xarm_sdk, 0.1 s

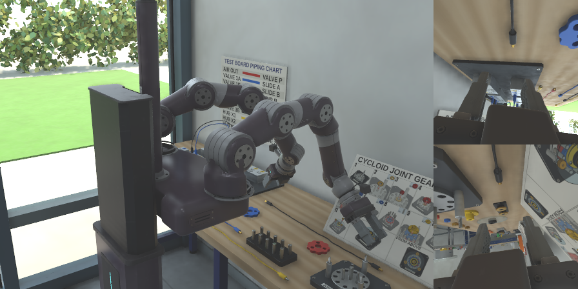R 505 -353 843, 0 -77 -64, 100 0 0, 51. L 539 140 841, 17 63 -76, -96 28 1, 50. Base. Camera -566 -988 1517, 56 76 -31, 81 -59 1
right.set_servo_cartesian([504.7, -353.1, 843.4, 179.7, 50.0, 89.6])
right.set_gripper_position(458)
left.set_servo_cartesian([539.2, 139.6, 841.4, 179.3, 40.6, -106.5])
left.set_gripper_position(448)
base.move(0.0, 0.0, 0.0)

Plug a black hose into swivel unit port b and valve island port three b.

right.set_servo_cartesian([504.6, -353.6, 840.8, 179.7, 50.0, 89.6])
left.set_servo_cartesian([539.3, 139.5, 838.5, 179.3, 40.6, -106.3])
base.move(0.0, -0.2, 0.0)
